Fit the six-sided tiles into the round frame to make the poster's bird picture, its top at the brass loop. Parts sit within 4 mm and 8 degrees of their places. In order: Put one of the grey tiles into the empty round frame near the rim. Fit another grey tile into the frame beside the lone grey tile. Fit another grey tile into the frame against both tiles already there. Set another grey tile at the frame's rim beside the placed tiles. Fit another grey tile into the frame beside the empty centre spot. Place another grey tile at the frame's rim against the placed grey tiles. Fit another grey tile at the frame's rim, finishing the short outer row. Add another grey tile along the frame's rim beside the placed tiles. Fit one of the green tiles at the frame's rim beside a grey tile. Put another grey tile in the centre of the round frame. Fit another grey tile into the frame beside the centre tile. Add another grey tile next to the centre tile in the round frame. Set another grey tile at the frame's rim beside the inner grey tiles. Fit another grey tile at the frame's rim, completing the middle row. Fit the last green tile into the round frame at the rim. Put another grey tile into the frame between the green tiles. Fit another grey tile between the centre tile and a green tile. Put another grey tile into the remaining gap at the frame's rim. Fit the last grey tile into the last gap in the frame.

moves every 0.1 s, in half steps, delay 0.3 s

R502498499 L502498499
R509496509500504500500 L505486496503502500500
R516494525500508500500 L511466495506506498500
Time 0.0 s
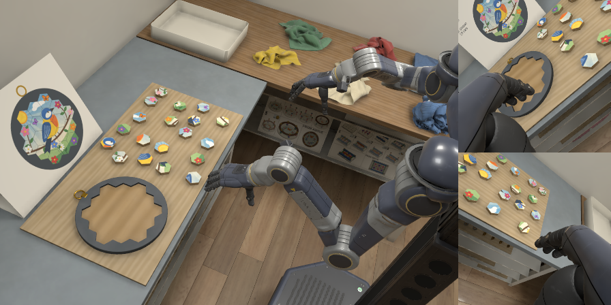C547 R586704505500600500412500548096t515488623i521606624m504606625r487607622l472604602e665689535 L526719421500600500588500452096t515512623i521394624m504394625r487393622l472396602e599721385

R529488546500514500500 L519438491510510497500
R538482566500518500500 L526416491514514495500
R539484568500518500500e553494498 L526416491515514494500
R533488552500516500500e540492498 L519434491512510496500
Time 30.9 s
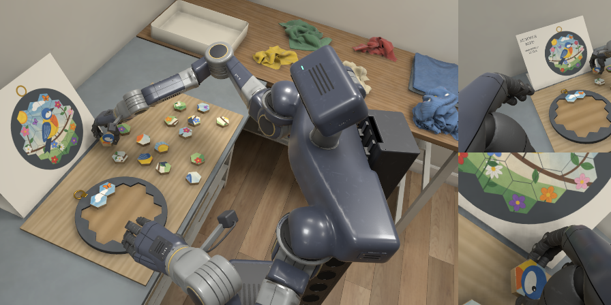C547 R421763503500600500406500533045t515517624i524577625m506577625r490540559l479540554e514686528 L485681359501587550590521461096t515512623i521394624m504394625r487393622l472396602e530712297

R531488406500432500500
R533496396500424500500r500501499l500501499
R533500392500422500500e492522496
R533498392500422500500e481534491
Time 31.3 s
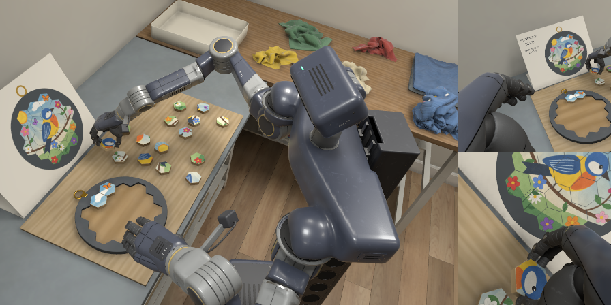C547 R426758487500600501400500494045t515517624i524577625m506577625r490541558l478540553e516684530 L485680359501587550590521461096t515512623i521394624m504394625r487393622l472396602e530712297

R533500392500420500500e475548483
R534504394500422500500e466548473
R533508402499428498500e464550467
R528510416498436501500e463546463
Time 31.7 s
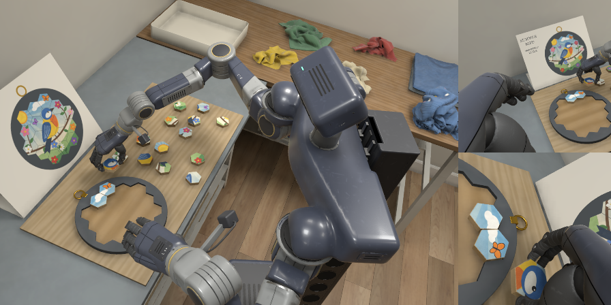C547 R433758463500600501420500440045t515517624i524577625m506577625r490542558l478541552e513691527 L485680359501587550590521461096t515512623i521394624m504394625r487393622l472396602e530712297

R522514435498450501500e467534465
R515514457500466500500
R509508481500482500500
R505502496
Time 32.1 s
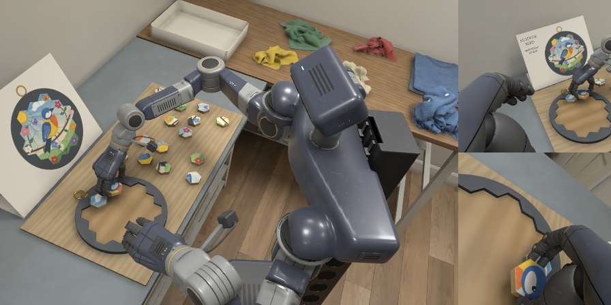C547 R439761444500600500457500410045t515517624i524577625m506577625r490542558l478541552e505699520 L485681359501587550590521461096t515512623i521394624m504394625r487393622l472396602e530712297

hold
hold
hold
hold
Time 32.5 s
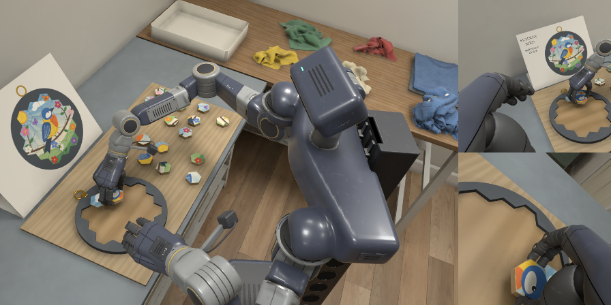C547 R440762441500600500464500407045t515517624i524577625m506577625r490542558l478541552e504701518 L485680359501587550590521461096t515512623i521394624m504394625r487393622l472396602e530712297

R501500502
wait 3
R503504500
R503508500500498500500
R503512500
R503514500
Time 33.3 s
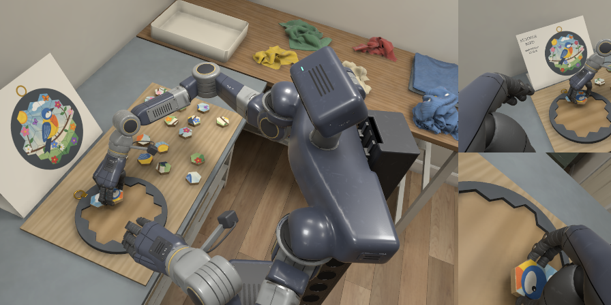C547 R440763442500600500464500407045t515517624i524577625m506577625r490542558l478541552e504702518 L485680359501587550590521461096t515512623i521394624m504394625r487393622l472396602e530712297

R501516502
R500516503
R497512502
R497506502
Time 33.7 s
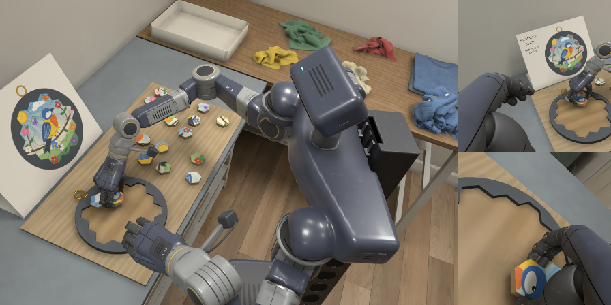C547 R440766442500600500465500406045t515517624i524577625m506577625r490542558l478541552e504704518 L485680359501587550590521461096t515512623i521394624m504394625r487393622l472396602e530712297

hold
R501500502
hold
hold
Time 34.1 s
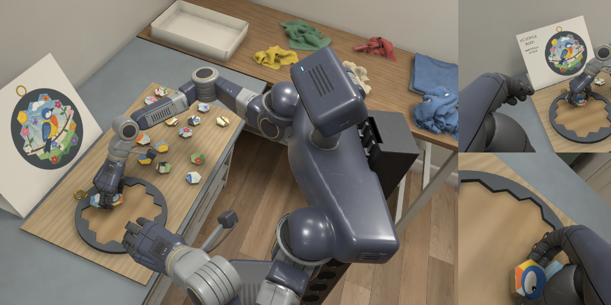C547 R439768442500600500465500406045t515517624i524577625m506577625r490542558l478541552e504705517 L485681359501587550590521461096t515512623i521394624m504394625r487393622l472396602e530712297

Rt500505500i500498500m500497500r500501500
R503496500t500502500i500499500m500499500r500501500
Rt500499500i500501500m500501500r500499500
R501492502t500498500i500502500m500502500r500499500
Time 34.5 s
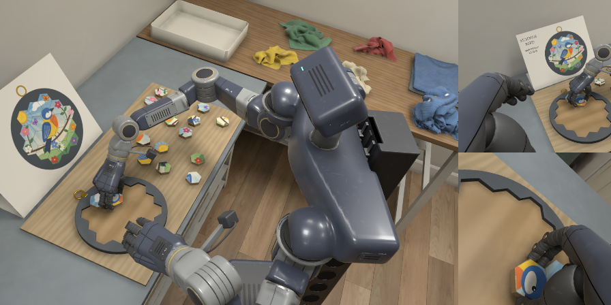C547 R439768442500600500465500406045t515517624i524577625m506577625r490542558l478541552e504705517 L485680359501587550590521461096t515512623i521394624m504394625r487393622l472396602e530712297

R501482502t500497500i500504500m500503500
R502470503498502501500t500496500i500505500m500504500e498478504
R509464513498510501500t500488500i500512500m500512500r500500502l500500502e510472517
R520464530500522500500t500484500i500514500m500515500l500500503
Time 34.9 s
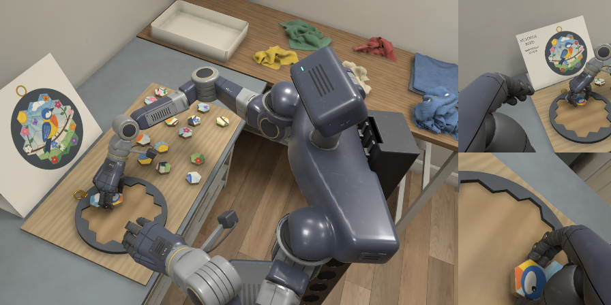C547 R439766442500600500465500406049t515515624i524579625m506579625r490541558l478541552e504704518 L485681359501587550590521461096t515512623i521394624m504394625r487393622l472396602e530712297

R534472554500542500500t500487500r500499506l500499504
R547482577500558500500i500505500l501498505e573444563
R557492592500570500500r500500504l501498503e586436561
R563498597499576498500r500500502l501499503e597468555
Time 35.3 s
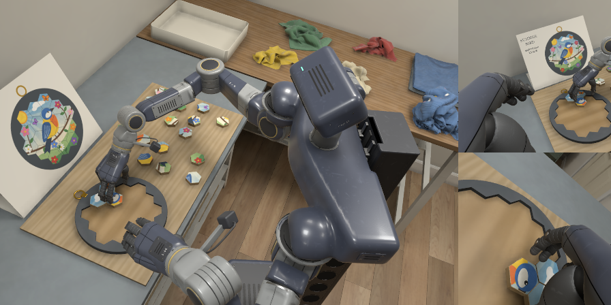C547 R443759449500600500449500414078t515500625i524594625m506593626r490541560l478541555e510697525 L485681358501587550590521461096t515512623i521394624m504394625r487393622l472396602e530712297

R565500599499580498500r500500502e604500548
R563498603500582500500e600504536
R562500606500582500500e598512525 Le497500502
R562500606499582498500e592522514
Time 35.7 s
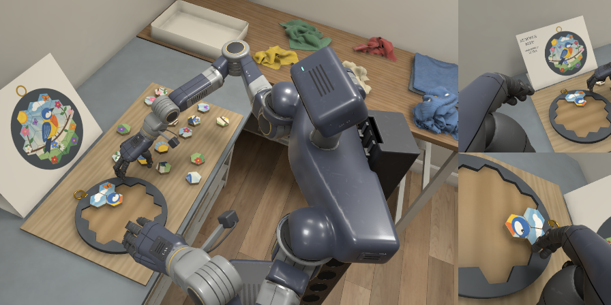C547 R456758470500600500411499454082t515498624i524595625m506595625r490540565l479539559e532689538 L486680359501587550590522461096t515512623i521394624m504394625r487393622l472396602e530712297

R562500606500584497500e581516510
R563500607502584499500e571508503
R563502607502584499500e564508500
R562504606502582499500e558514498
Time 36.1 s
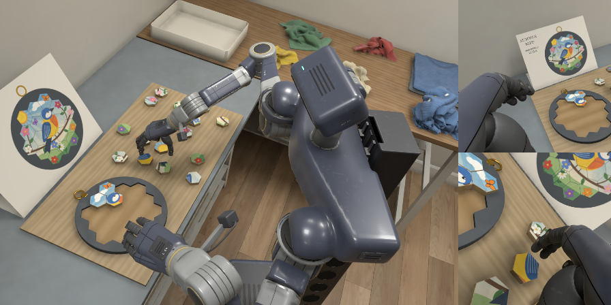C547 R469758493499600499401499515082t515498624i524595625m506595625r490540566l479539559e553692542 L485680359501587550590521461096t515512623i521394624m504394625r487393622l472396602e529712297

R559510598500576497500e542520494
R553516590500570497500e534520495
R542520571502554499500e518518494
R530522548502536499500
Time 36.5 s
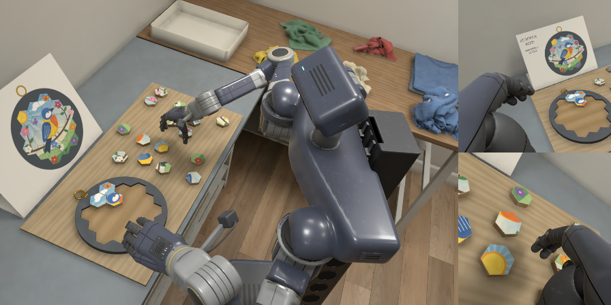C547 R482759515499600500427499568082t515498624i524595625m506595625r490540566l479539559e567695541 L485680359501587550590521461096t515512623i521394624m504394625r487393622l472396602e529712297

R515514524500520497500
R506504508
hold
hold
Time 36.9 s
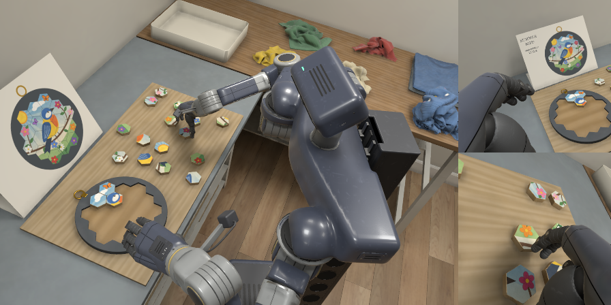C547 R489763526500600500450500587082t515498624i524595625m506595625r490540566l479539559e571698540 L485680359501587550590521461096t515512623i521394624m504394625r487393622l472396602e529712297

R502514499t500503500i500496500m500497500
R502528499t500511500i500487500m500488500
R502528499t500512500i500487500
R502522499t500511500i500487500m500488500
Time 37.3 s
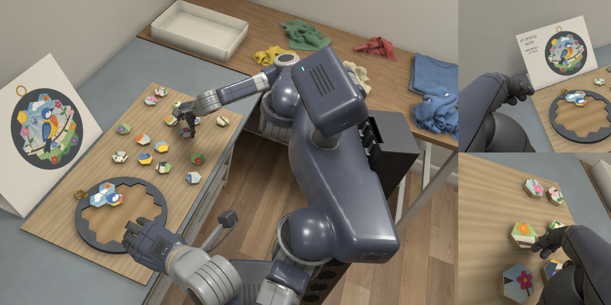C547 R489764526500600500450500587081t515499624i524594625m506594625r490540566l479539559e571699540 L485680359501587550590521461096t515512623i521394624m504394625r487393622l472396602e529712297

R502514499t500510500i500488500m500488500
R502506499t500510500i500495500m500495500
R502502499t500509500i500495500m500495500
Rt500499500i500499500m500499500
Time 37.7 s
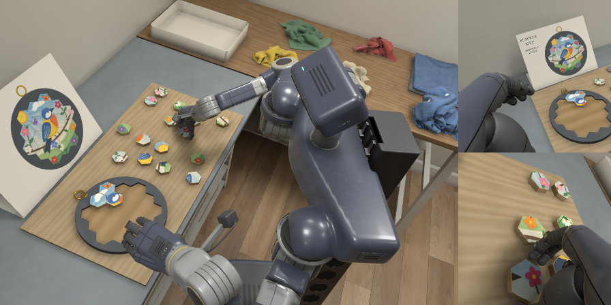C547 R489769526500600500450500587051t515512625i524578625m506579626r490540566l479539559e570702540 L485680359501587550590521461096t515512623i521394624m504394625r487393622l472396602e529712297

Rt501502500i499496500m500496499r500500498l500500498
Rt501503499r500500497
R502496499t501507499i500495499m500495499l501500497
R502490499t500508499i500495499r500500497
R503476500r500500497l501501498e502482503
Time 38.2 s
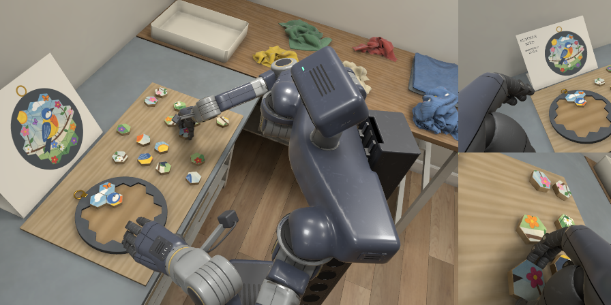C547 R489770526500600500450500587046t515514625i524575625m506575625r490540565l479539558e570703540 L485680359501587550590521461096t515512623i521394624m504394625r487393622l472396602e529712297

R500466497l500500498e498478504
R492460486r500500497l500500498e485484506
R483462470500498500500e466488508
R468468446500496500500r499501498l500501498e434496508
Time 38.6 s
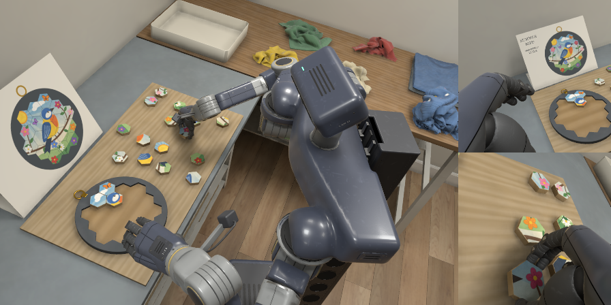C547 R489766526500600500450500587044t515515624i524574625m506574625r491540561l479540555e570700540 L485680359501587550590521461096t515512623i521394624m504394625r487393622l472396602e529712297

R453478425500494500500e401508503
R443490408500494500500e376520493
R439496399500494500500r500501499l500501499e365522482
R438500394500494500500e361522465
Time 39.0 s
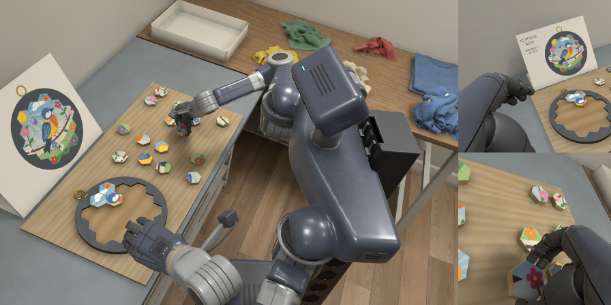C547 R484759517500600500449500586044t515515624i524574625m506574625r490541559l479540553e557699541 L486680359501587550590521461096t515512623i521394624m504394625r487393622l472396602e529712297

R438500394500494500500e366518452
R435498394498494501500e376518439
R435498394498492501500e387514429
R438500394500492500500e395508421
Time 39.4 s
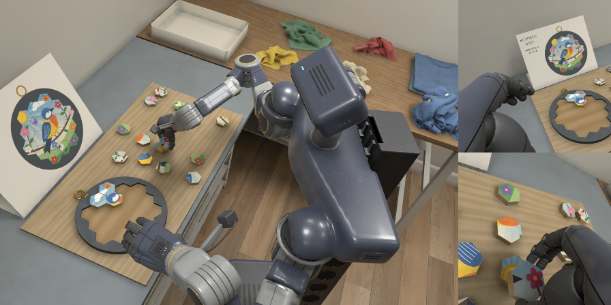C547 R470758495500600501445500583044t515515624i524574625m506574625r490541558l478541552e527703534 L485681359501587550590521461096t515512623i521394624m504394625r487393622l472396602e529712297

R439502396500494500500e406506415
R442508404498494501500e423508415
R450512415498494501500e442510424
R464514437500494503500e459504441
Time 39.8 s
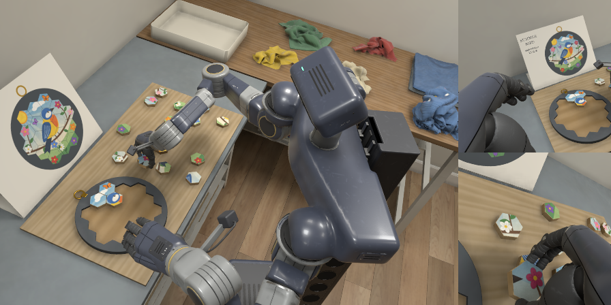C547 R455758472501600500441500580044t515515624i524574625m506574625r490542558l478541552e504706517 L485680359501587550590521461096t515512623i521394624m504394625r487393622l472396602e529712297

R475512459
R486506481
R496502495
hold
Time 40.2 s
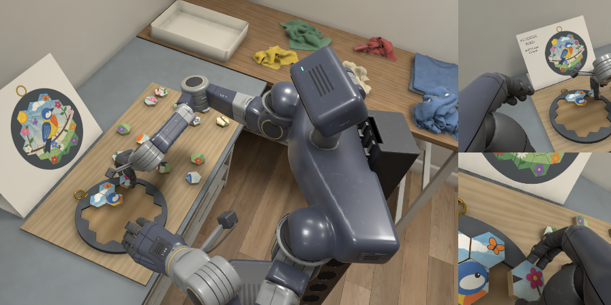C547 R445761455500600501438500578044t515515624i524574625m506574625r490542558l478541552e494707504 L485681358501587550590521461096t515512623i521394624m504394625r487393622l472396602e529712297

hold
hold
hold
R501500504500502500500
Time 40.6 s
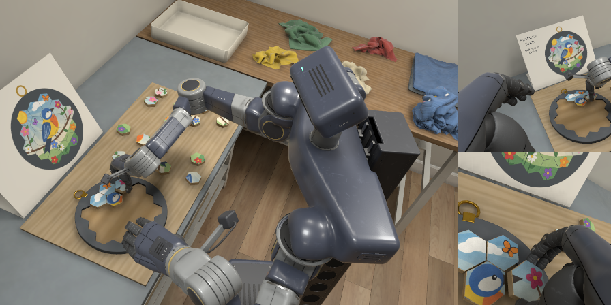C547 R444762454500600500437500578044t515515624i524574625m506574625r490542558l478541552e494707503 L485680359501587550590521461096t515512623i521394624m504394625r487393622l472396602e529712297

R499502508502504499500
R499504506502504499500
R501504502
R503508500
R501510502
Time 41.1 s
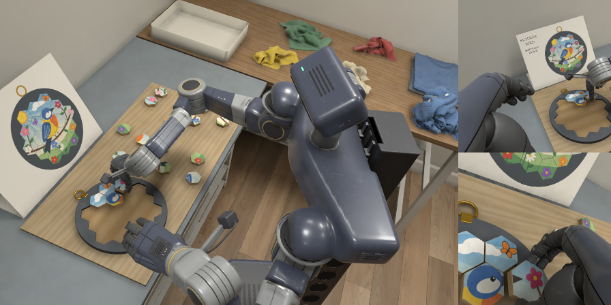C547 R443763455500600501439499579044t515515624i524574625m506574625r490542558l478541552e494707503 L485680359501587550590521461096t515512623i521394624m504394625r487393622l472396602e529712297

R500508500
R500506497
R500508497
R502510499
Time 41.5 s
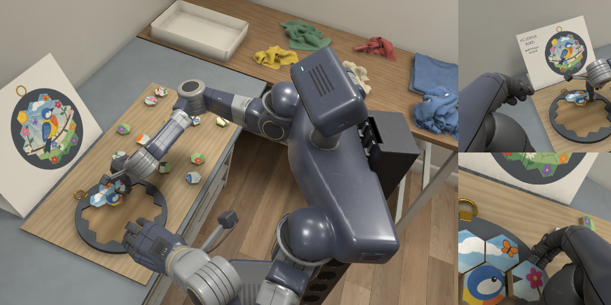C547 R443764455500600501439499579044t515515624i524574625m506574625r490542558l478541552e494708503 L485681359501587550590521461096t515512623i521394624m504394625r487393622l472396602e529712297

R501506502
R501504502
hold
hold
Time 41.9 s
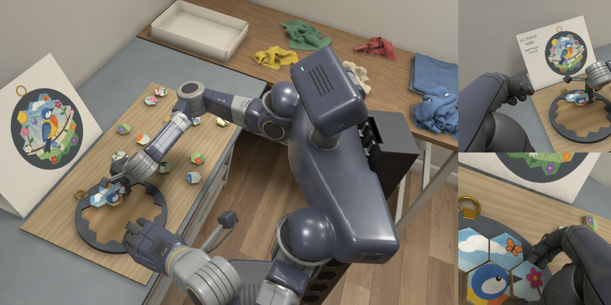C547 R443767454500600501439499579044t515515624i524574625m506574625r490542558l478541552e494710502 L485681359501587550590521461096t515512623i521394624m504394625r487393622l472396602e529712297

hold
Rt501504500i500498500m500498500
R501496502t500501500i500500501m500499500
Rt500498500i500502500m500502500
R501494502t500497500i500503500m500503500
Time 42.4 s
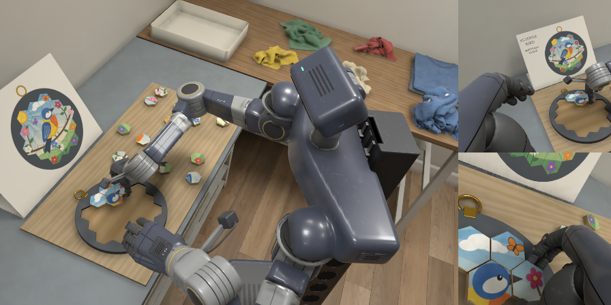C547 R443767454500600501439499579044t515515624i524574625m506574625r490542558l478541552e494710502 L485681359501587550590521461096t515512623i521394624m504394625r487393622l472396602e529712297

R504484502t500496500i500504500m500504500
R504472505t500493500i500509500m500509500r500500502l500500502
R505468516500492500500t500486500i500517500m500517500r500498503
R506470535500482500500i500516500m500516500r500499506l501497503e521474546
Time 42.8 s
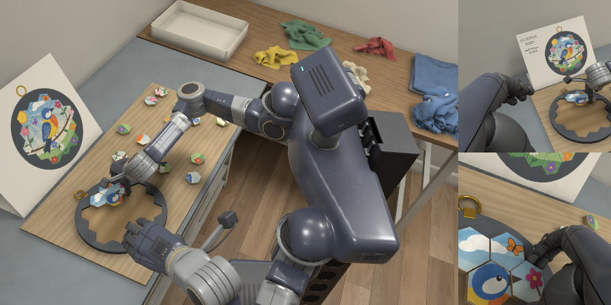C547 R443766454500600501439499579049t515512625i524576626m506577625r490542558l478541552e494709502 L485681359501587550590521461096t515512623i521394624m504394625r487393622l472396602e529712297

R510476565497468500500t500493500l501498503e548474576
R514484591497456500500r500500504l500499503e580474603
R518492610500446500500l500500502e611474615
R520496619500440500500r500500502l500500502e635478607
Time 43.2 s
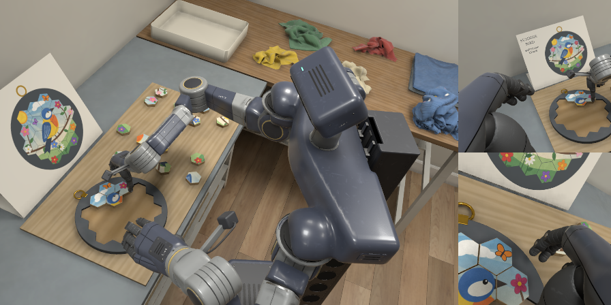C547 R444760459500600501432499573080t515499625i524593626m506593626r490540562l479540555e499704512 L485681358501587550590521461096t515512623i521394624m504394625r487393622l472396602e529712297

R521500623500438500500e650478591
R521504621499436498500l500500502e644476566
R518510613497440500500e618474540
R514514601498450501500
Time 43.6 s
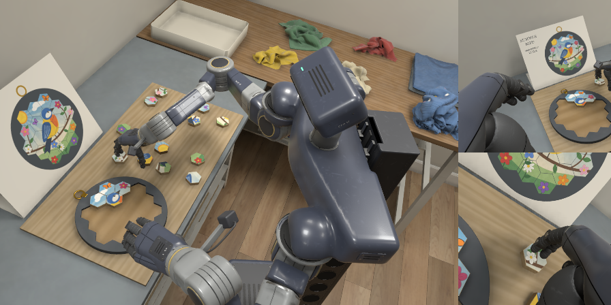C547 R447758483501600500408500539082t515498625i524595626m506595626r490540565l479539558e527699535 L485680359501587550590521461096t515512623i521394624m504394625r487393622l472396602e529712297

R509516577500462503500
R508518551501472502500
R505510524501486502500
R503502508
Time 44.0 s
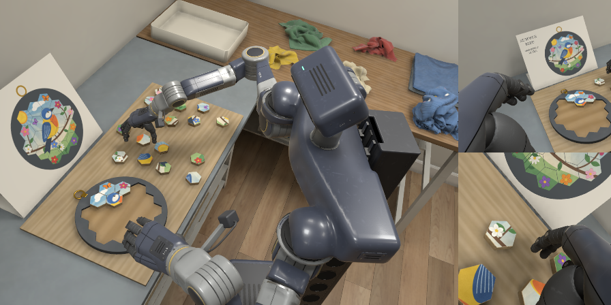C547 R451761507501600500400501499082t515498625i524595626m506595626r490540566l478539559e547695541 L486680359501587550590521461096t515512623i521394624m504394625r487393622l472396602e529712297

hold
R502498499
hold
hold
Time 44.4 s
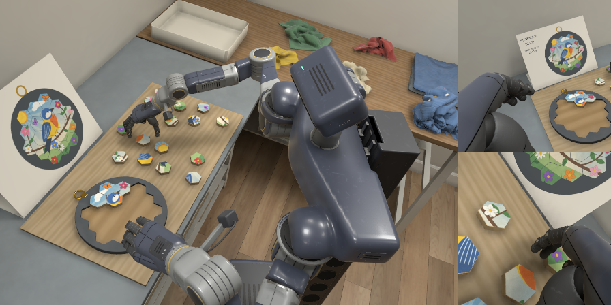C547 R451763512500600500400500490082t515498625i524595626m506595626r490540566l478539559e550696541 L485680359501587550590521461096t515512623i521394624m504394625r487393622l472396602e529712297

hold
R502498496
hold
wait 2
R501514502t500507500i500493500m500492500
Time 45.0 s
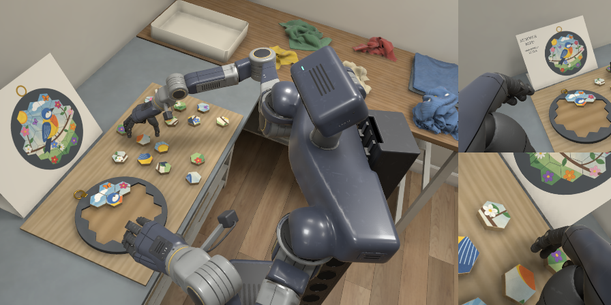C547 R451763511500600500400500490082t515498625i524595626m506595626r490540566l478539559e549696541 L485680359501587550590521461096t515512623i521394624m504394625r487393622l472396602e529712297

R501526502t500510500i500490500m500488500
R502528499t500510500i500490500m500488500e496514498
R502522499t500509500i500490500m500488500e497506500
R502514499t500509500i500489500m500488500
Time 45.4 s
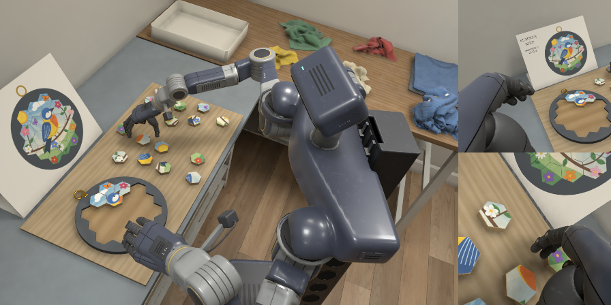C547 R451765511500600500400500490074t515502625i524591626m506591626r490540566l478539559e549698541 L485680359501587550590521461096t515512623i521394624m504394625r487393622l472396602e529712297

R502508499t500509500i500489500m500495500
Rt500509500i500494500m500495500
R503500500t500499499i500500499m500498499
Rt501503499i499498499m500495499r500500498l501500498
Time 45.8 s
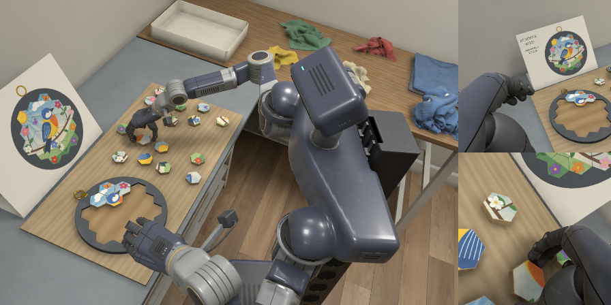C547 R451770511500600500400500490048t515513625i524578626m506576626r490540566l478539559e549700541 L485680359501587550590521461096t515512623i521394624m504394625r487393622l472396602e529712297

Rr500500497
R502494499t500507499i500495499m500495499l501501497
R502488499t500508499r500500497
R502476499i500496500r500500497l500500498
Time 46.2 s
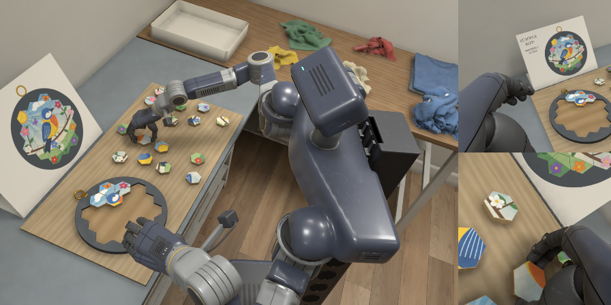C547 R451770511500600500400500490046t515514624i524575625m506574625r490540565l479539558e549700541 L485680359501587550590521461096t515512623i521394624m504394625r487393622l472396602e529712297

R503466498500498500500l500500498
R502460486500492500500r500500497l500500498
R501460467498484501500
R500468438498472501500r500501498l500501498e479486498
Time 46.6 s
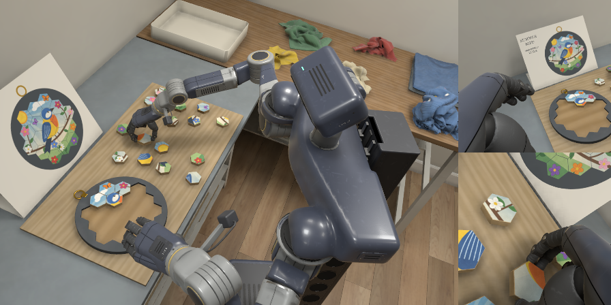C547 R451766511500600500400500490044t515514624i524574625m506573625r490540561l479540556e549698541 L485680359501587550590521461096t515512623i521394624m504394625r487393622l472396602e529712297

R502478414500460500500e468490496
R502488397500452500500e458502493
R502496387500448500500r499501499e443514487
R501498383500446500500e435516483
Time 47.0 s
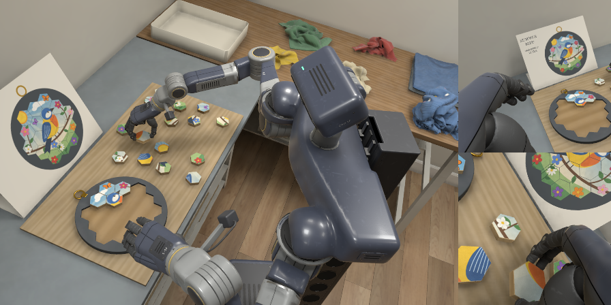C547 R451759501500600499403500474044t515514624i524574625m506573625r490541559l479540553e546695541 L485680359501587550590521461096t515512623i521394624m504394625r487393622l472396602e529712297

R503500382500444500500e428520476
R503500382498444501500e422520468
R502502384498446501500e420518462
R501506393500450500500
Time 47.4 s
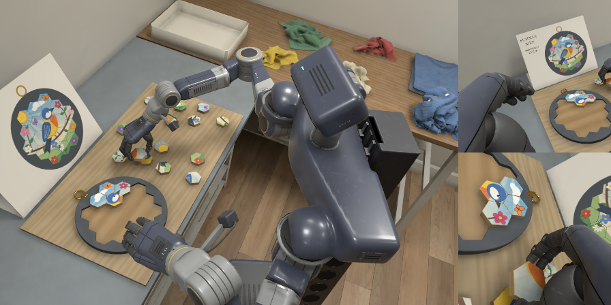C547 R451758477500600500421500438044t515514624i524574625m506573625r490542558l478541553e532698537 L485681359501587550590521461096t515512623i521394624m504394625r487393622l472396602e529712297

R501512406500456500500
R503514429498468501500
R503514453498478501500
R504508478
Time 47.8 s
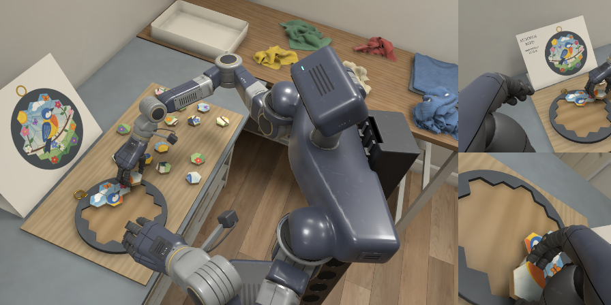C547 R451759452500600500451501413044t515514624i524574625m506573625r490542558l478541553e516702528 L485681359501587550590521461096t515512623i521394624m504394625r487393622l472396602e529712297

Re491494494
R503498500500500500500
hold
hold
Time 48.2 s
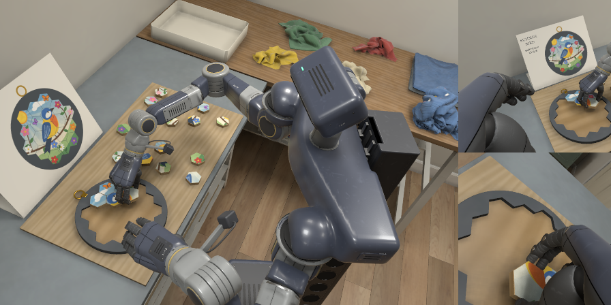C547 R451762443500600500464500407044t515514624i524574625m506573625r490542558l478541553e511704525 L485681359501587550590521461096t515512623i521394624m504394625r487393622l472396602e529712297

R500502500500498500500t499507499r500501499
R500506497500496500500
R500510497
R500514500
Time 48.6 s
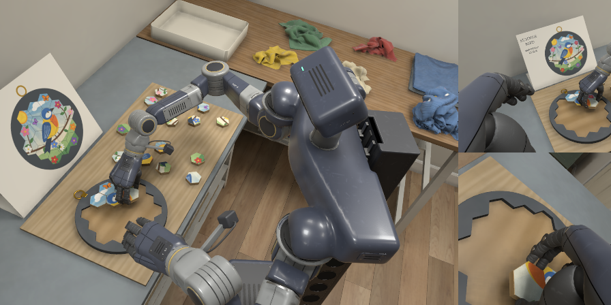C547 R451762443500600500465500406044t515514624i524574625m506573625r490542558l478541553e511704524 L485680359501587550590521461096t515512623i521394624m504394625r487393622l472396602e529712297

R501516502
R501516502
R501512502
R501506502
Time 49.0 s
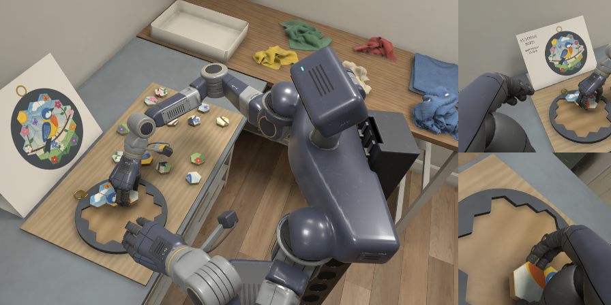C547 R451765443500600500466500406044t514514624i524574625m506573625r490542557l478541552e511706524 L485680359501587550590521461096t515512623i521394624m504394625r487393622l472396602e529712297

R501502502
Rt501508500
hold
hold
